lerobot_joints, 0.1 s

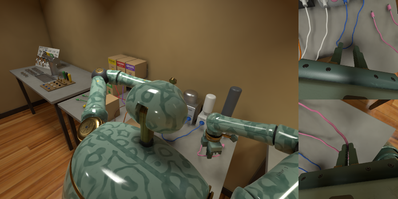R joints 131 31 -116 118 128 -89 159, 455 -137 140, 6 -8 -99, -81 -59 0, 5. L joints 135 47 -111 121 107 -72 72, 529 152 218, 45 -21 -87, -41 -91 0, 28. Torso joints 221. Base. Camera -120 -172 732, 70 50 -51, 60 -80 4
{"right_j1.pos": 130.8, "right_j2.pos": 31.4, "right_j3.pos": -115.9, "right_j4.pos": 117.7, "right_j5.pos": 127.7, "right_j6.pos": -88.6, "right_j7.pos": 159.3, "right_grip.pos": 4, "left_j1.pos": 135.3, "left_j2.pos": 47.1, "left_j3.pos": -111.5, "left_j4.pos": 121.4, "left_j5.pos": 106.8, "left_j6.pos": -72.5, "left_j7.pos": 71.8, "left_grip.pos": 25, "t1.pos": 221.1, "forward.pos": 0.0, "left.pos": 0.0, "turn_left.pos": 0.0}

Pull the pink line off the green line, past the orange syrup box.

{"right_j1.pos": 128.6, "right_j2.pos": 31.4, "right_j3.pos": -118.2, "right_j4.pos": 121.6, "right_j5.pos": 126.4, "right_j6.pos": -87.8, "right_j7.pos": 160.5, "right_grip.pos": 0, "left_j1.pos": 135.3, "left_j2.pos": 47.1, "left_j3.pos": -111.5, "left_j4.pos": 121.4, "left_j5.pos": 106.7, "left_j6.pos": -72.5, "left_j7.pos": 71.9, "left_grip.pos": 25, "t1.pos": 221.0, "forward.pos": 0.0, "left.pos": 0.0, "turn_left.pos": 0.0}
